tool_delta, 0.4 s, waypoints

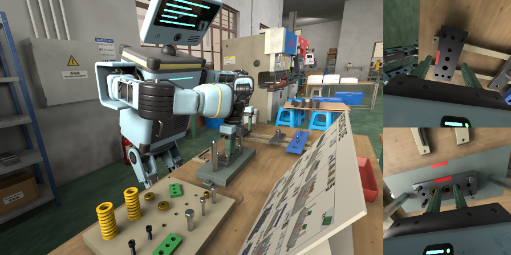R 135 317 710, -6 100 4, 59 0 81, 29. L 268 321 1041, 0 100 0, 81 0 -59, 72. Base. Camera 377, -2 28 96, 100 6 0

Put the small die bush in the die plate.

R502482431
